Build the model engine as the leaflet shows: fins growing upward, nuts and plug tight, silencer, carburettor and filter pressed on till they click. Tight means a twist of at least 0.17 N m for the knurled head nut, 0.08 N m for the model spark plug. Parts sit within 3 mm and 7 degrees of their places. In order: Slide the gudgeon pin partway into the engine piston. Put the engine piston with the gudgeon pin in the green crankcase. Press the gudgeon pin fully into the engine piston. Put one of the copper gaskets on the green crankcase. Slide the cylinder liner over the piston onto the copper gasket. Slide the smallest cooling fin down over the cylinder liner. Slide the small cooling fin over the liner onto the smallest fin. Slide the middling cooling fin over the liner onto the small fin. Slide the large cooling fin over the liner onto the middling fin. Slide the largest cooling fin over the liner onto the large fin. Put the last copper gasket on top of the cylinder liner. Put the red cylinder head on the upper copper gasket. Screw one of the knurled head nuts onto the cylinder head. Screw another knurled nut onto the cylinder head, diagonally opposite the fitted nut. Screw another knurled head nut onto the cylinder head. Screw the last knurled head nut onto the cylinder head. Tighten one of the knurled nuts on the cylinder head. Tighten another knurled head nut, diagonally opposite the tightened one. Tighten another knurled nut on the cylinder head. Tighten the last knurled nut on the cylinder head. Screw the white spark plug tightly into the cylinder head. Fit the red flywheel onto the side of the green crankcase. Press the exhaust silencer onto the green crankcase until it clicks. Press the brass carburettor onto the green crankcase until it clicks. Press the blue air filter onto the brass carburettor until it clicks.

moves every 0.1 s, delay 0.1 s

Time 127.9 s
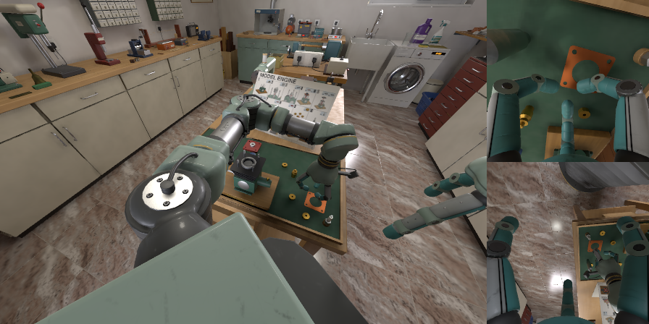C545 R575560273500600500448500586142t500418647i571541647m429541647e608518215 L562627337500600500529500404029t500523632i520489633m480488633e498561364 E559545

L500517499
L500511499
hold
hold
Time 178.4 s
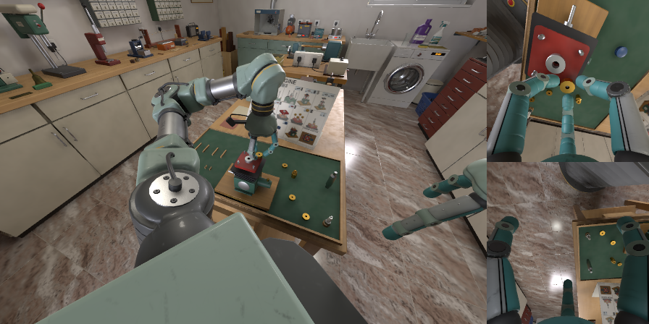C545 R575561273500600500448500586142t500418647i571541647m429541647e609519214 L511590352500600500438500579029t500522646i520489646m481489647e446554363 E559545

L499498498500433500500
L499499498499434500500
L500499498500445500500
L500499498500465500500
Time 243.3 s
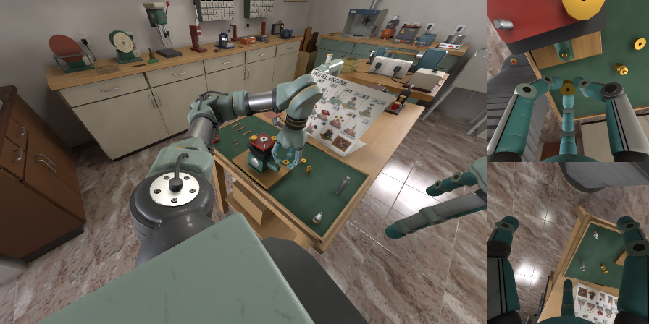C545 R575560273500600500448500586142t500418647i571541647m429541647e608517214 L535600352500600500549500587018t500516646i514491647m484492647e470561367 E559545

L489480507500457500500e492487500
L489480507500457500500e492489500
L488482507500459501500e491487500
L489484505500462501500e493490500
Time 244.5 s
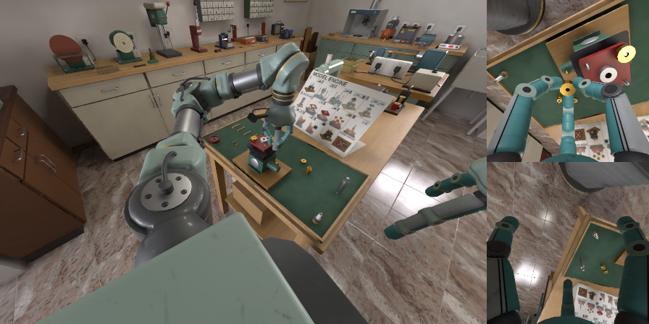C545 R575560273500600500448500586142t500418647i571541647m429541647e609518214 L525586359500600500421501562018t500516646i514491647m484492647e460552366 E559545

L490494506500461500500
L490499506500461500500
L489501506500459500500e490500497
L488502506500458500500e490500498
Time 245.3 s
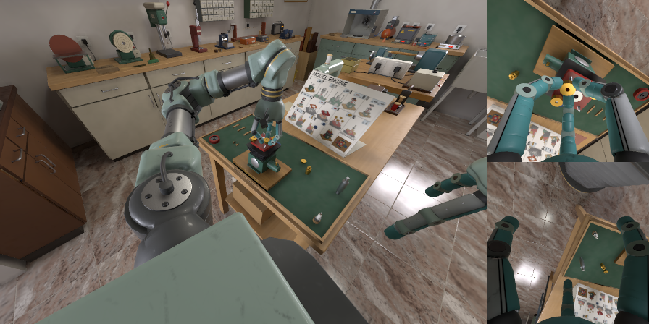C545 R575560273500600500448500586142t500418647i571541647m429541647e609518214 L518586364500600499403500474018t500516646i514491647m484492647e453551365 E559545

hold
L499499499
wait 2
L499501497501499501500
L499503496
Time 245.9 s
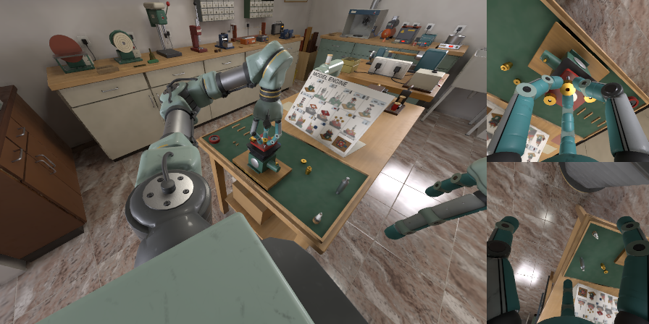C545 R575560273500600500448500586142t500418647i571541647m429541647e609518214 L517586365501600499407500464018t500516646i515492647m485491647e451552365 E559545

L499505496i485507492m514509492
L500505498
L500506499
L499505499
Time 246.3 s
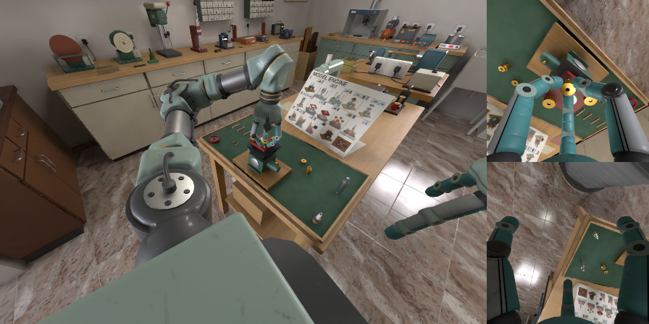C545 R575560273500600500448500586142t500418647i571541647m429541647e609518214 L517588364500600500407500463018t500516646i515492647m485492647e451553365 E559545

L499503498
hold
L500499498
hold
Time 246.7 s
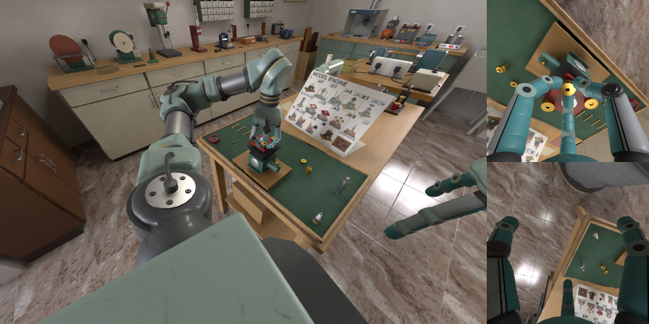C545 R575560273500600500448500586142t500418647i571541647m429541647e609518214 L517590364500600500407500463018t500516646i514491647m484492647e451553364 E559545

hold
L500498499500522500500
L500498499500544500500
L500498499500562500500
L500499499500567500500
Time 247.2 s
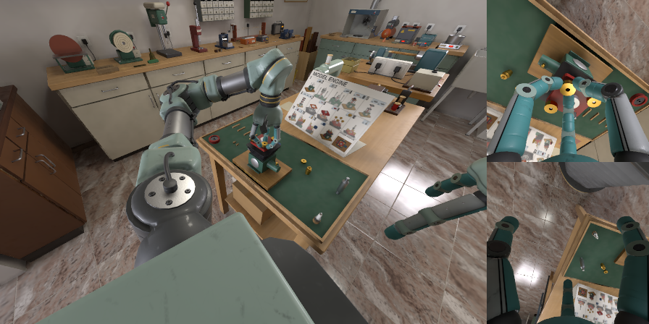C545 R575560273500600500448500586142t500418647i571541647m429541647e609518214 L517590364500600500402500481018t500516647i514491647m484492647e451553364 E559545

L500499499500568500500
L500499499500569500500
L500498499500569500500
L501498499500569500500
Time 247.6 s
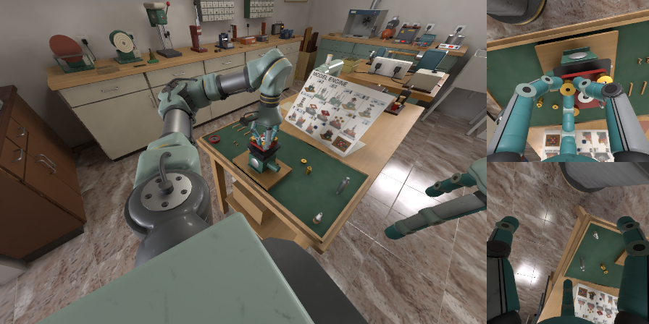C545 R575560273500600500448500586142t500418647i571541647m429541647e609518214 L517590364500600500423500564018t500516647i514491647m484492647e450551364 E559545

L501498499500569500500
L501498499500569500500
L501499498500569500500i487509492m515507492
L501499498500568500500
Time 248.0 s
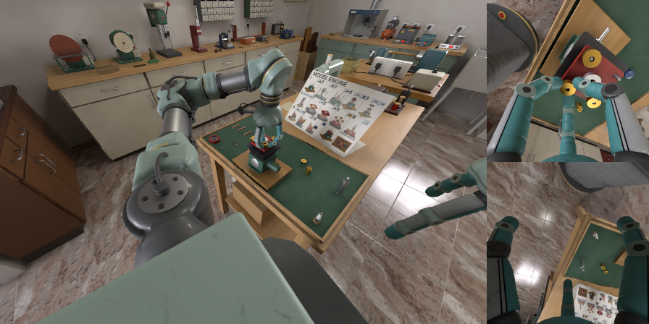C545 R575560273500600500448500586142t500418647i571541647m429541647e609518214 L517590364499600500482500598018t500516647i514491647m484492647e450550364 E559545

L501498498500568500500
L500498498500568500500
L500498498500569500500
L500499498500569500500i485507492m513508493
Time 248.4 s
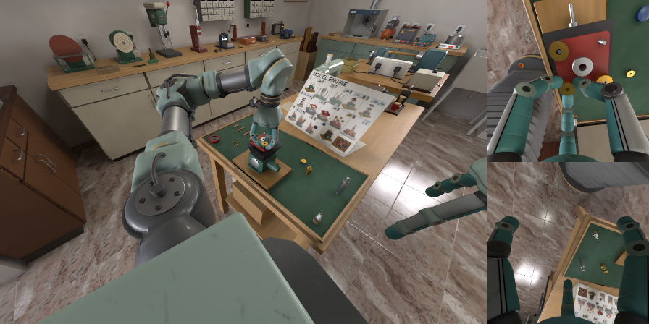C545 R575560273500600500448500586142t500418647i571541647m429541647e609518214 L517590364499600500565500576018t500516646i516492647m486491646e450548364 E559545

L500498498500569500500
L500498498500569500500
L500498498499569500500
L500499497499569500500
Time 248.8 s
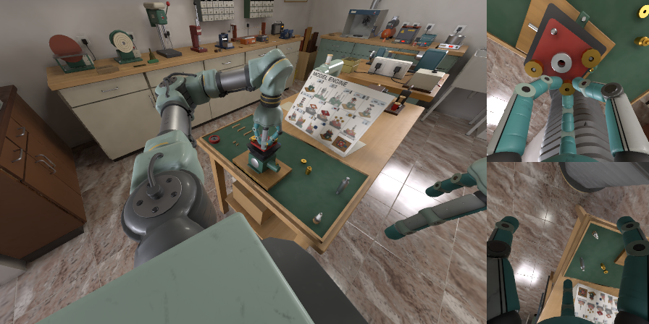C545 R575560273500600500448500586142t500418647i571541647m429541647e609518214 L518590364499600500599500517018t500516646i515491647m485491646e450548364 E559545

L500498498500569500500
L499498498500568500500
L499498498500568500500
L499499498500568500500e499494499
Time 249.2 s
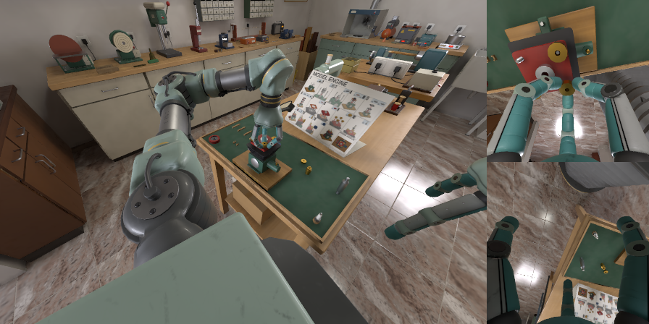C545 R575560273500600500448500586142t500418647i571541647m429541647e609518214 L518590364499600500575501434018t500516646i515491647m485491647e449546364 E559545

L499499498500569500500
L499498498500569500500
L499498498500569500500
L499499499499565500500t500492497i489507495m511506495
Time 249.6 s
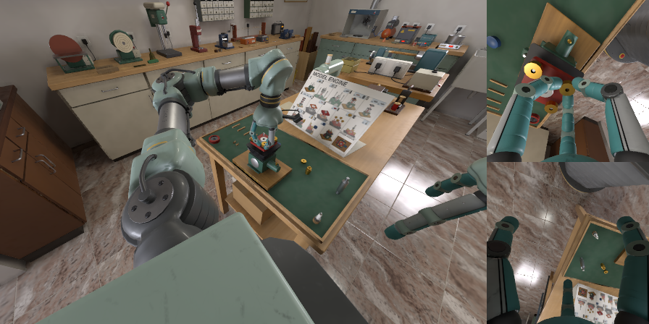C545 R575560273500600500448500586142t500418647i571541647m429541647e609518214 L517590364500600500515501401018t500516646i515491647m484491647e449545364 E559545

L499499499500547500500t500497499i496503499m504502499
Lt500501500i501500500m499500500
Lt500502500i502499500m498499500
L500499499500502500500t500503499i503498499m498498499
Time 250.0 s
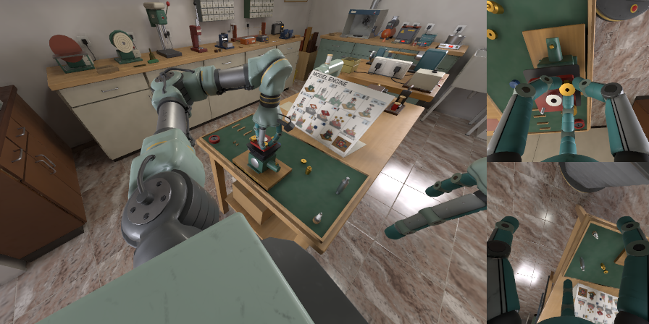C545 R575560273500600500448500586142t500418647i571541647m429541647e609518214 L517590364500600500457500410020t500517647i515490647m483491647e448544363 E559545

Lt500504499i503498499m497498499
Lt500503500
Li502500500m499499500
hold
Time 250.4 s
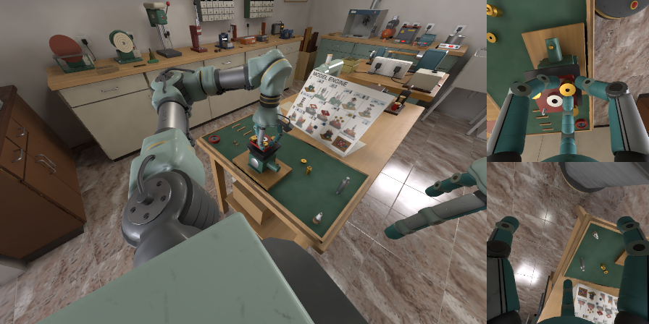C545 R575560273500600500448500586142t500418647i571541647m429541647e609518214 L517590364500600500455500411028t500521646i519488646m480489646e448544363 E559545

L500495498t500501500
L500492498500496500500
L500492498500477500500
L500494499500455500500
L500497499500438500500
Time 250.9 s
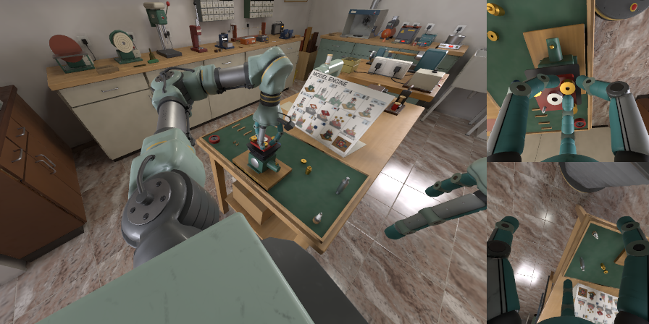C545 R575560273500600500448500586142t500418647i571541647m429541647e609518214 L517589364500600500467500406029t500522646i519489646m480489646e449544364 E559545

L500498499500432500500
L500499498500431500500
L500499499500430500500
L500499499501430500500
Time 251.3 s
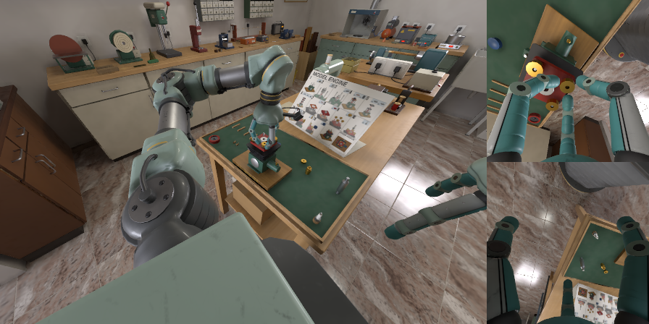C545 R575560273500600500448500586142t500418647i571541647m429541647e609518214 L517588364500600500533500405029t500522646i519489646m480489646e449545364 E559545

L499498499501430500500
L499498498500430500500
L500498499500430500500e502499500
L500499499500430500500
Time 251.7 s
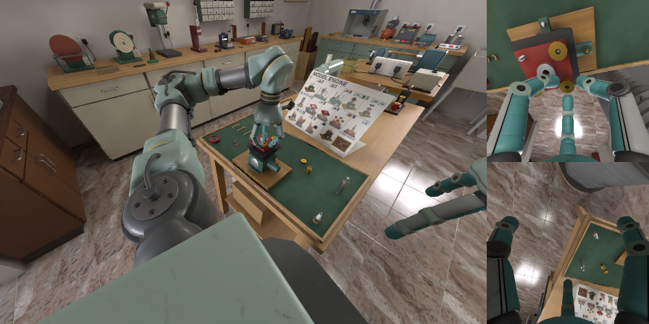C545 R575560273500600500448500586142t500418647i571541647m429541647e609518214 L517588364500600500591500458029t500522646i519489646m480489646e449547364 E559545

L500498499501430500500
L499498499500430500500
L499498499500430500500
L499499499500429500500
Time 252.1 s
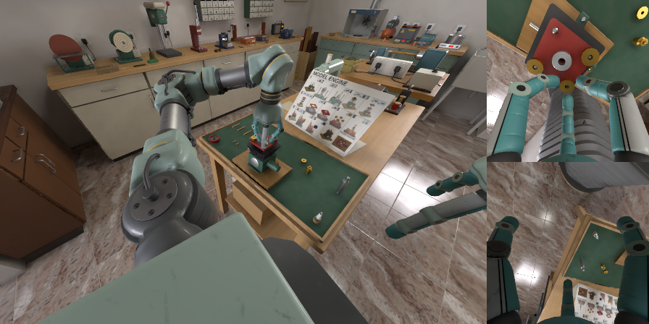C545 R575560273500600500448500586142t500418647i571541647m429541647e609517214 L517588364500600500589500546029t500522646i519489646m480489646e450547364 E559545

L499499499500429500500
L499499498500430500500
L499498499500430500500
L499498499501430500500
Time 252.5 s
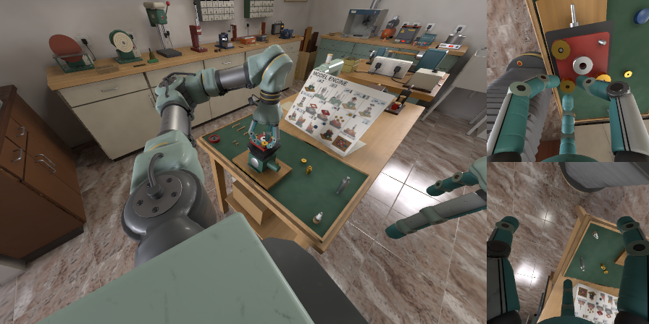C545 R575560273500600500448500586142t500418647i571541647m429541647e609517214 L517588364500600500536500593029t500522646i519489646m480489646e450548364 E559545

L500498499501430500500
L500499498500430500500
L500499498500430500500
L499499498500430500500
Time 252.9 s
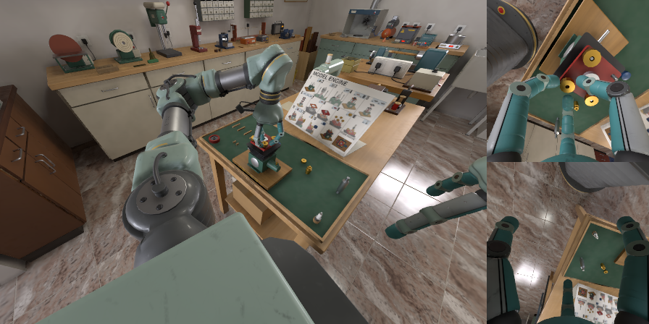C545 R575560273500600500448500586142t500418647i571541647m429541647e609517214 L517588364500600500449500586029t500522646i519489646m480489646e450550364 E559545

L499498498500430500500
L499498498500430500500
L500498498500430500500
L500499498500430500500
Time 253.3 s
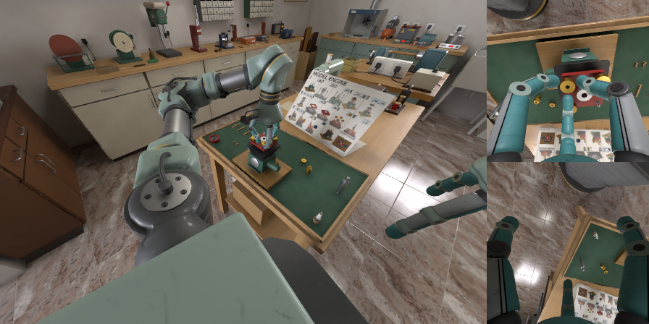C545 R575560273500600500448500586142t500418647i571541647m429541647e609517214 L517588364500600500405500532029t500522646i519489646m480489646e451551364 E559545

L500499498500433500500
L500499498500452500500
L499498498500474500500
hold
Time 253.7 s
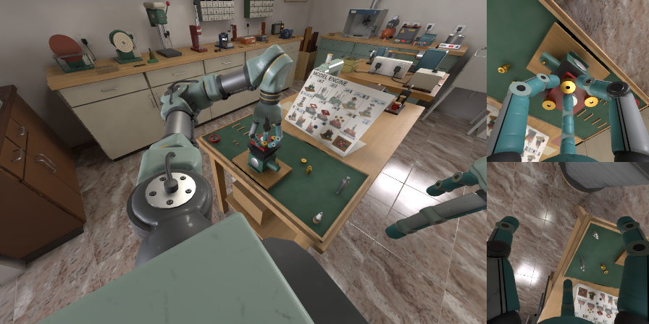C545 R575560273500600500448500586142t500418647i571541647m429541647e609517214 L517588364500600500409500458029t500522646i519489646m480489646e452554365 E559545

hold
hold
L500502499
L500504500t500497500i497502500m503502500
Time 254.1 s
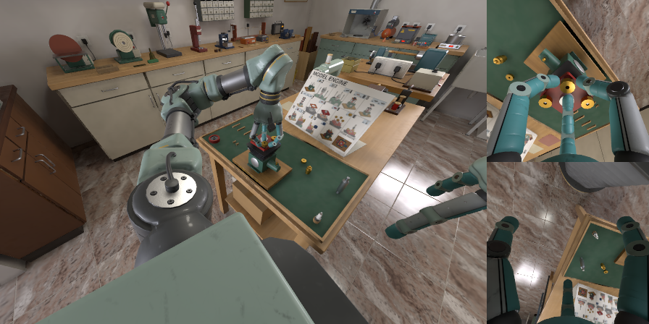C545 R575560273500600500448500586142t500418647i571541647m429541647e609517214 L517588364500600500413500451029t500522646i519489646m480489646e452554365 E559545

L500504500t500496500i496502500m504502500
Lt500496500i496502500m504502500
Lt500496500i496502500m504502500
L500499498t500499499i498501499m501501499
Lt500495498i493504497m506504497
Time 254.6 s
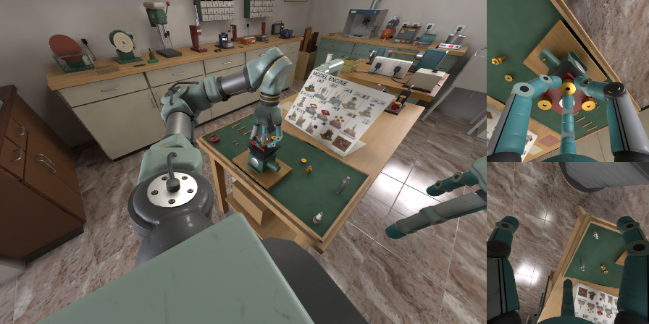C545 R575560273500600500448500586142t500418647i571541647m429541647e609517214 L517589364500600500413500451021t500519647i516490647m484491647e451554365 E559545

Lt500491496i488507494m511507494
Li489506494m511506494
L499499499500504500500t500494497i492505496m509504496
L499499499500522500500
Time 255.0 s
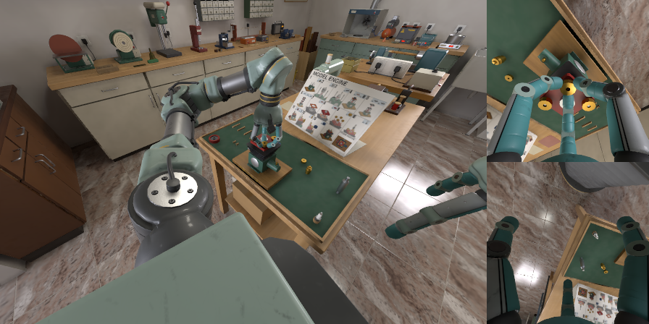C545 R575560273500600500448500586142t500418647i571541647m429541647e609517214 L517589364500600500412500452019t500518646i515491646m484492646e451554365 E559545

L499499499500544500500
L500499499500561500500
L500499499500568500500
L500499499500569500500t500493497i491506495m510505495
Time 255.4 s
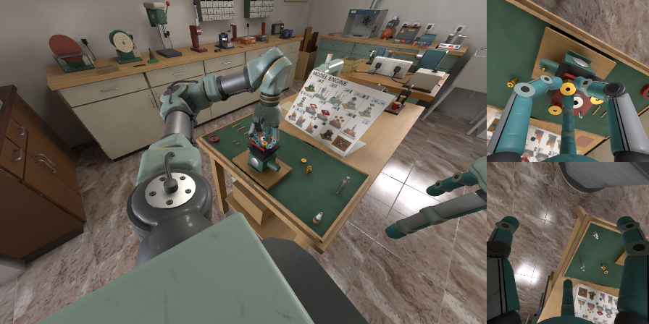C545 R575560273500600500448500586142t500418647i571541647m429541647e609517214 L517590364500600500400500498019t500518646i515491646m484492646e451553365 E559545

L500499499500570500500t500492496i490507494m511505494
L500499499500570500500t500491496i488508493m513506494
L500499499500570500500
L500498499500569499500m512506494
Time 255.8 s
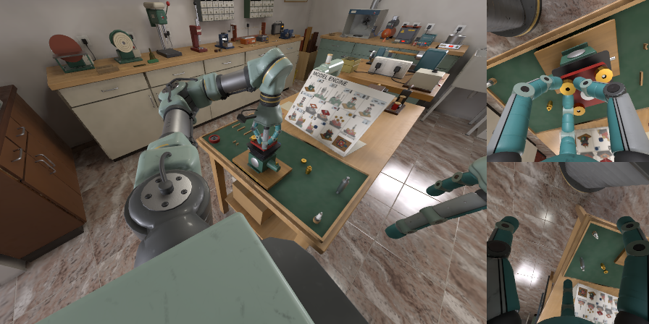C545 R575560273500600500448500586142t500418647i571541647m429541647e609517214 L517590364500600500429500571019t500518646i515491646m485492645e451551364 E559545

L500498499500569499500
L500498499500569500500
L500499499501570500500
L501499499501570500500
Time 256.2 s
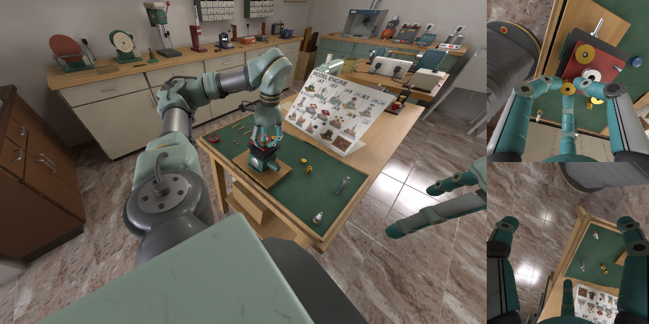C545 R575560273500600500448500586142t500418647i571541647m429541647e609517214 L517590364500600500502500600019t500517646i515491646m485492646e450550364 E559545

L501499499500570500500
L500498499500570500500e501494500
L500499499500570500500
L500498499500570499500
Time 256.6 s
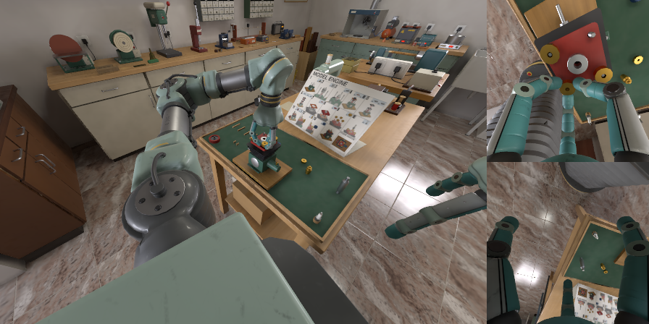C545 R575560273500600500448500586142t500418647i571541647m429541647e609518214 L518590364499600500573501568019t500517645i515491646m485492646e450549364 E559545

L500499499500569500500
L500498498500569500500
L500499498500570500500i488509493m513505493
L500499498500570500500
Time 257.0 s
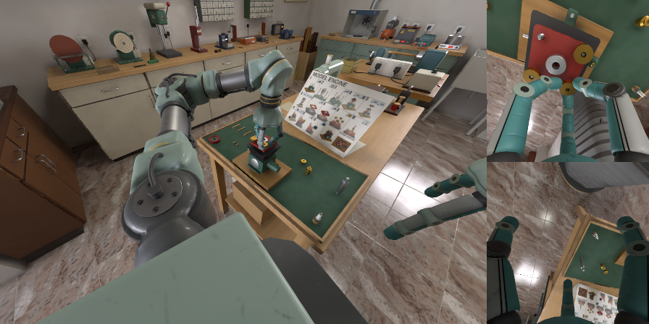C545 R575561273500600500448500586142t500418647i571541647m429541647e609518214 L517591364500600500600500494018t500517645i515490646m484492646e450548364 E559545

L500499498500570500500
L500498498500570500500
L500498498500570500500
L500498498500570500500
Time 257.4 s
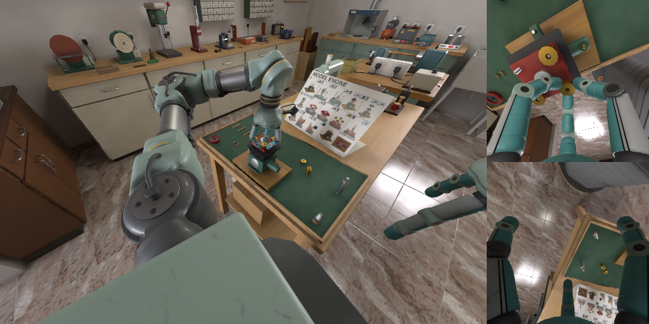C545 R575561273500600500448500586142t500418647i571541647m429541647e609518214 L517591364499600500557500418018t500517645i515491646m484491645e449547364 E559545

L500498498500569500500
L499499498500569500500
L499499499500566500500t500494498i492507496m511504496
L499499499500548500500t500498499i497502499m504501499
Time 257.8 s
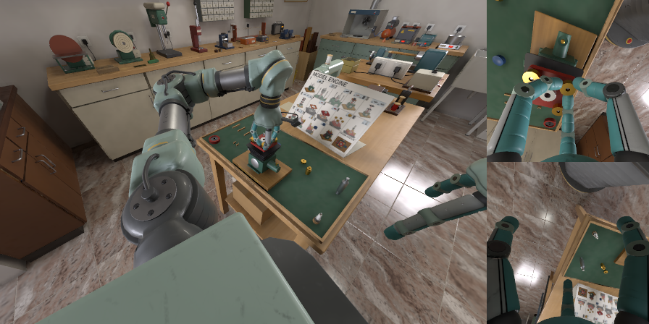C545 R575561273500600500448500586142t500418647i571541647m429541647e609518214 L517591364500600500490500400018t500517645i514491646m484491645e449546364 E559545

Lt500501500i501500500m499500500
Lt500502500i502499500m498499500
hold
hold
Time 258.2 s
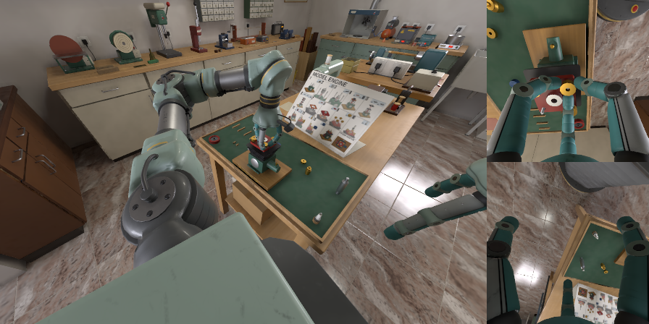C545 R575561273500600500448500586142t500418647i571541647m429541647e609518214 L517591364500600500459500409023t500520646i517489646m482490646e449546364 E559545

L500498498500500500500
L500495498
L500492498500496500500
L500492499500478500500t500501500i501500500e502495500
L500494499500456500500
L500497499500439500500t500502500i502499500m499499500
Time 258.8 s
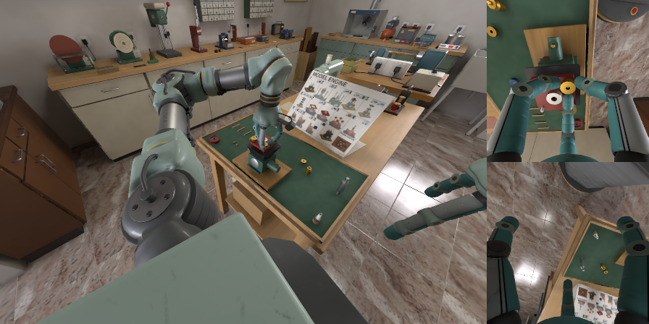C545 R575561273500600500448500586142t500418647i571541647m429541647e609518214 L517589364500600500465500406024t500520646i517489646m482490646e449545364 E559545

L500498498500432500500
L500499498500430500500t500502501m499499501
L500499499500430500500i501500501
L500498499501430500500
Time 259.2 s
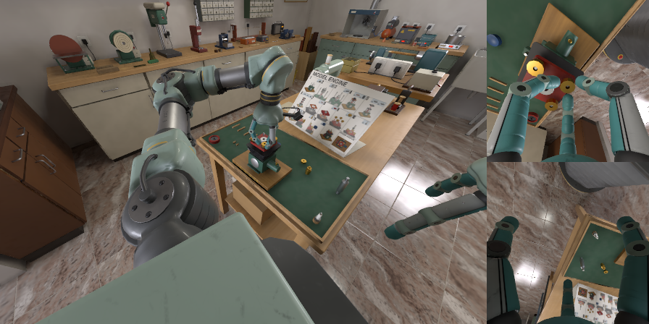C545 R575560273500600500448500586142t500418647i571541647m429541647e609518214 L517589364500600500537500407027t500522646i519489646m481489646e449545364 E559545

L500498499501430500500
L500498499501429500500
L500498499500429499500
L500499499500430499500
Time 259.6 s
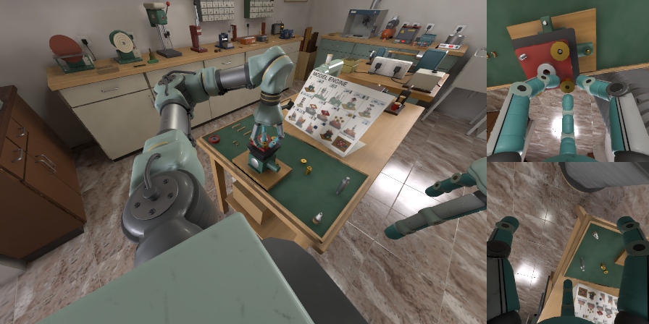C545 R575560273500600500448500586142t500418647i571541647m429541647e609518214 L518589364500600500596500472029t500523647i519489647m481489647e450547364 E559545

L499499499500430500500
L499499499500430500500
L499498499500430500500
L499498499500430500500
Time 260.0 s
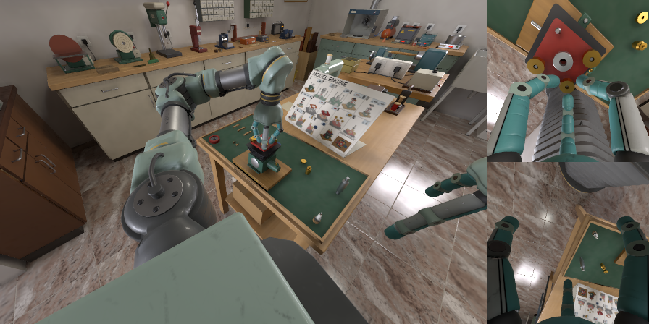C545 R575560273500600500448500586142t500418647i571541647m429541647e609518214 L518589364500600500591500542029t500523647i519489647m481489647e450548364 E559545

L499498498500430500500
L500498499500430500500e503500500
L500499498500430500500
L499499498500430500500
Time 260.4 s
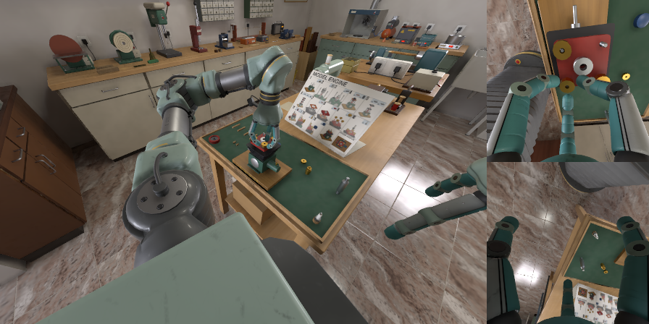C545 R575560273500600500448500586142t500418647i571541647m429541647e609518214 L517589365500600500523500597029t500523647i519489647m481489647e450549364 E559545

L499499498500430500500
L499498499500430500500
L499498499500430500500
L499498498500430500500
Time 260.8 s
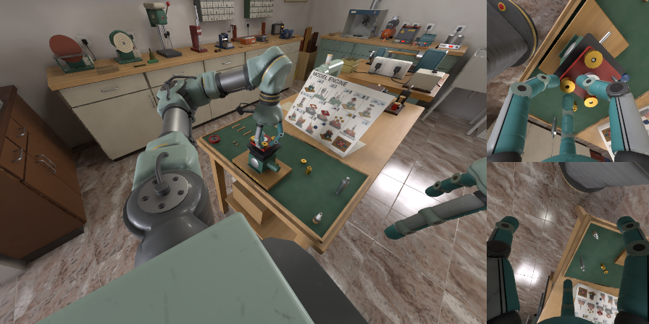C545 R575560273500600500448500586142t500418647i571541647m429541647e609518214 L517589364500600500454500589029t500523647i519489647m481489647e450550364 E559545

L500499498500430500500
L500499498500430500500
L500499498500429500500
L499498498500429500500
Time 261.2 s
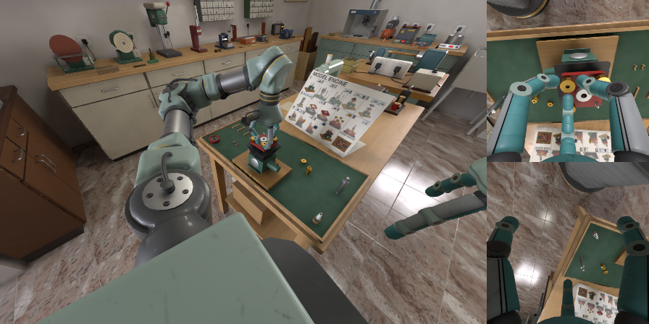C545 R575560273500600500448500586142t500418647i571541647m429541647e609518214 L517589364500600500404500528029t500523647i519489647m481489647e451552364 E559545

L499498498500433500500
L500498498500453500500
L500499498500475500500
hold
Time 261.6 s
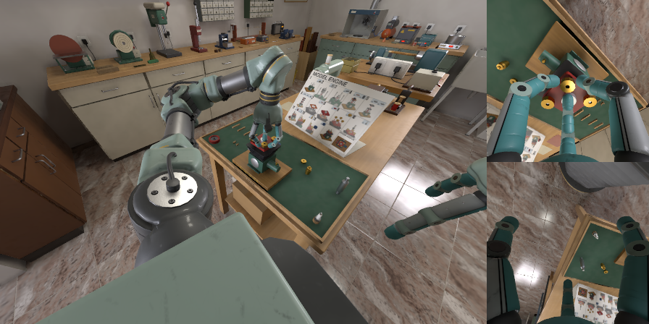C545 R575560273500600500448500586142t500418647i571541647m429541647e609518214 L517589364500600500411500454029t500523647i519489647m481489647e452554365 E559545

hold
hold
L499501499
L499504499t500495500i496503500m504502500
L499504499i495503500m505503500
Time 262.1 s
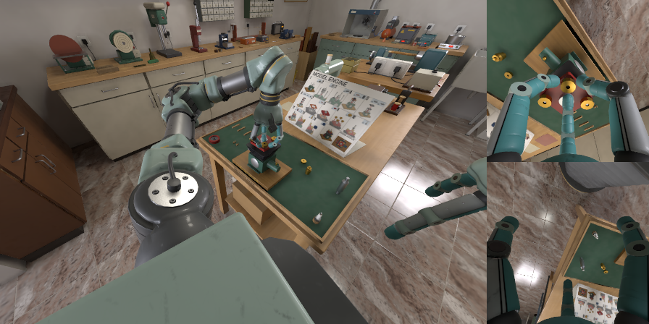C545 R575560273500600500448500586142t500418647i571541647m429541647e609518214 L517589364500600500415500448028t500522647i519489647m481489647e452555365 E559545

Lt500494500i495503500m505503500
Lt500494500i495503500m500500499
Lt500497498i495503497m504502498
Lt500494496i490505494m510506495
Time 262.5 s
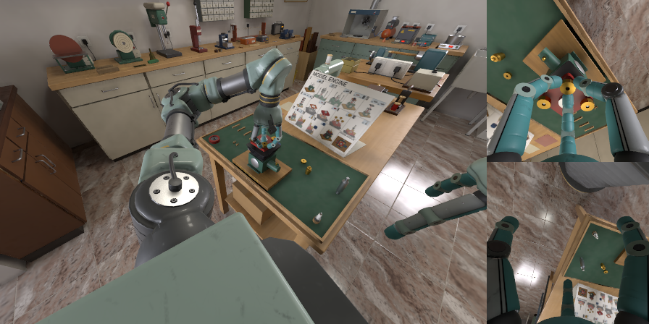C545 R575560273500600500448500586142t500418647i571541647m429541647e609518214 L517590364500600500415500448020t500518648i516491648m484491647e451555365 E559545

Lt500490494i486508491m515509492
Lt500491496i488507494m512507494
L499499498500503500500
L499499499500522500500i487506494m512507494
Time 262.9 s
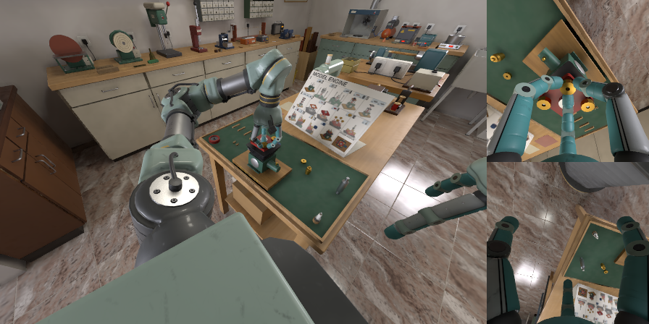C545 R575560273500600500448500586142t500418647i571541647m429541647e609518214 L517590364500600500414500448018t500517646i515492647m485492646e451555365 E559545

L499499499500544500500t500491496
L500499499500561500500t500490496i487508493m513507494
L500499499501568500500m514507493
L500499499501570500500
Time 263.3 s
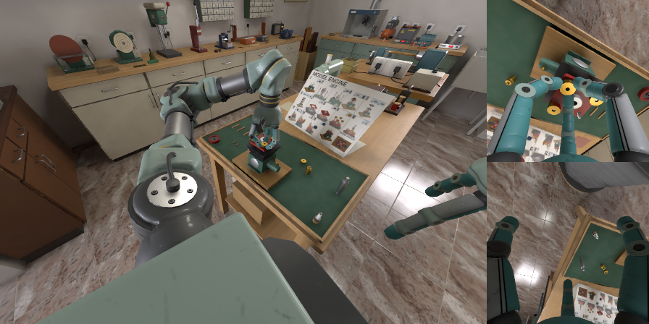C545 R575560273500600500448500586142t500418647i571541647m429541647e609518214 L517590364500600500400500504018t500517646i514491646m485492646e451554365 E559545

L500499500500570500500t500490495i487509492
L500499499500570500500
L500499500500570500500
L500499499500570500500
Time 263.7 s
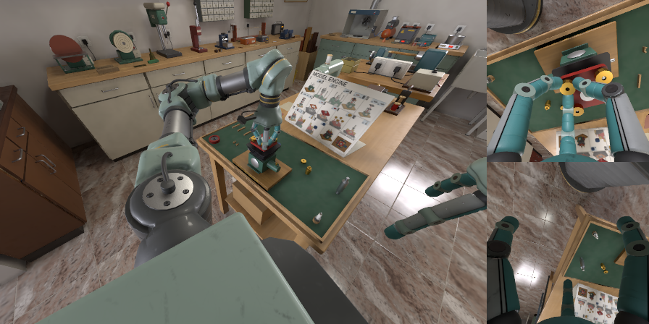C545 R575560273500600500448500586142t500418647i571541647m429541647e609518214 L517590365500600500427500568018t500517646i515491646m485492646e450552364 E559545

L500499499500570500500
L500499499500570500500
L500499499500570500500
L500499499501570500500
